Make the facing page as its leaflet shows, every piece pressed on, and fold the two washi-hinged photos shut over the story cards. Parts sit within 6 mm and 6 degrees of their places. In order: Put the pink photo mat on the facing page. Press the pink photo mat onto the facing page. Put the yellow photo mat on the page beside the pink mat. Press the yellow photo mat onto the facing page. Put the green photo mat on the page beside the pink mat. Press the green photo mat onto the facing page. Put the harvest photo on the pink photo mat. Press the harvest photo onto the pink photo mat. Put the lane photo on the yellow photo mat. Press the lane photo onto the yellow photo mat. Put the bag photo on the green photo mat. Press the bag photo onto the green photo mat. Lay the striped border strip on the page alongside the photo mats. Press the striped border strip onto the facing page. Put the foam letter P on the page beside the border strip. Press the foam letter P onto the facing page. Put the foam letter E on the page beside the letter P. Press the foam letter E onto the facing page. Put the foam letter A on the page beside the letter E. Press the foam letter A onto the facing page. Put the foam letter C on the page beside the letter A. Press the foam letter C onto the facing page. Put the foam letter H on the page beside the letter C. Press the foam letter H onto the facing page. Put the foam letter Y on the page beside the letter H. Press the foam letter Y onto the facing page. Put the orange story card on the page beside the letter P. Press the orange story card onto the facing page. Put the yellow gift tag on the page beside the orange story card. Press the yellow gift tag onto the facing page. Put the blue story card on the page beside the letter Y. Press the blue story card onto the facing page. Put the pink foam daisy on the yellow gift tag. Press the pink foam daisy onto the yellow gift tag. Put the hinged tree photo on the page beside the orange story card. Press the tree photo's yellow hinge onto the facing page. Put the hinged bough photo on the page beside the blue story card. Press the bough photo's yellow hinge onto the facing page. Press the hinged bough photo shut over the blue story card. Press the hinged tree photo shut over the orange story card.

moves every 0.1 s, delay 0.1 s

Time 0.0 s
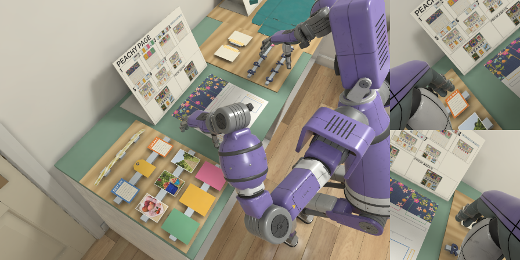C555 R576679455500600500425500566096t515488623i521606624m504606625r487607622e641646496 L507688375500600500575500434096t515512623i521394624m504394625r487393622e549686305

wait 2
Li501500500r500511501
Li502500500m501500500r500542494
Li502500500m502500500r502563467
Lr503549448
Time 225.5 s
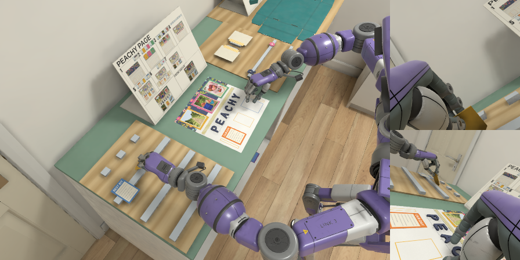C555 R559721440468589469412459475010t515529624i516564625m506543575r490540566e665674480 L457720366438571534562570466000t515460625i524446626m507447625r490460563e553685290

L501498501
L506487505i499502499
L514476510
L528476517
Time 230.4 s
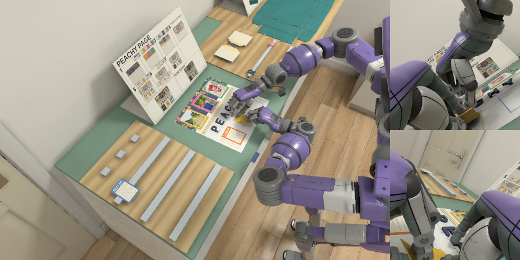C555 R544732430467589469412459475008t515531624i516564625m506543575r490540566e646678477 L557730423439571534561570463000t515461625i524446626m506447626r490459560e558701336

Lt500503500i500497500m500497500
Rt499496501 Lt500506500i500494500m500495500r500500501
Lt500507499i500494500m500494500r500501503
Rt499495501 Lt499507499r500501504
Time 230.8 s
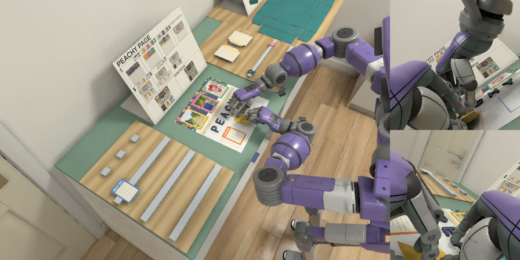C555 R544732430467589469412459475008t515531624i516564625m506543575r490540566e646678477 L557730423439571534561570463008t516465625i524441626m506442626r490459561e558701336

Lt499505499r500501504
Lt499503499
Rt498495501 L502498499i500500499
Rt497494501 L504497498t499500500r500500501e502505497
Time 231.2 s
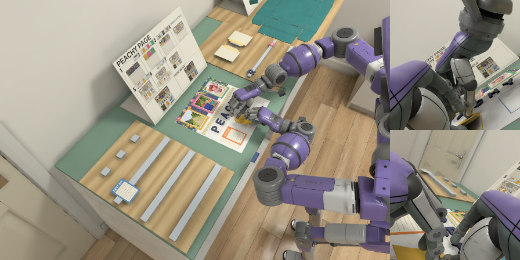C555 R543732430467589469412459475008t516531624i516564625m506543575r490540566e646678477 L557730423438571534561570463017t515470624i524438626m506439626r490460565e558701336

L507498497e504509496
L510498494m500499499e505511496
Rt496495501 L514494492t500499500e505513496
L515491491m500499500e506514496
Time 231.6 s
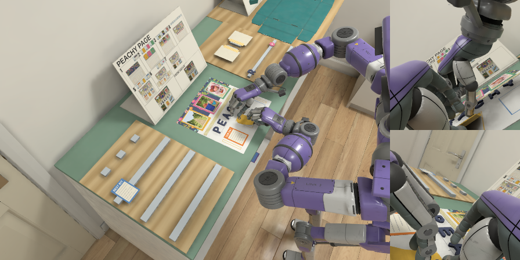C555 R543731430467589469412459475009t515530624i516564625m506543575r490540566e646678477 L560729421439571535561570463017t514470624i524438625m506438625r490460566e559704335

L510494495e504509497
Rt498494501 L503498498
Lt500499500
Rt498493501
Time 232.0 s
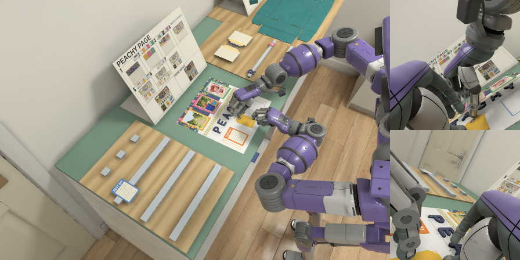C555 R543731430467589469412459475009t515530624i516564625m506543575r490540566e646678477 L564727419439571535561570463016t515469624i524438625m506438625r490460566e561707334

R500502500 L499499500t500501500i500497500m500498500
R500497500 L491493495e499504488
R501493499 L481487488e494502476
R503494494t499495501 L470486478e487493464
R504498490t501503500 L462487472e483484456
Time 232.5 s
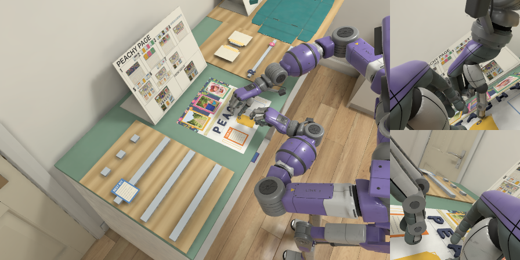C555 R544730430467589469412459475014t513525625i516564625m506543575r490540566e647677477 L560724417439571534561570463019t515470624i524436625m506436625r490460566e560708329

R503505493t502505499 L457490469e485480451
R501510497t502505499 L455492469e489480449
R500508500 L455493469501501500500e494480449
R501503500 L457494469e498480452
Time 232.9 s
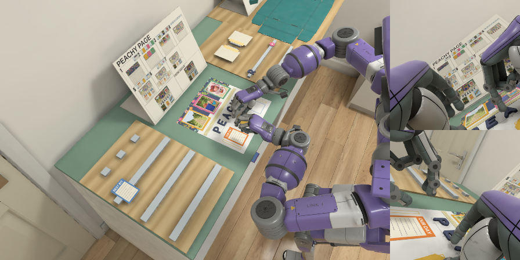C555 R545731427467589469412459475010t515529624i516564625m506543575r490540566e647678477 L543719404439571534561570463020t514470624i524435625m506436625r490460566e554701310

R500497501 L455495468e501479454
R501492501 L456496469e504481459
R511493496 L455496469e506482461
R520498489 L456497469e508484466
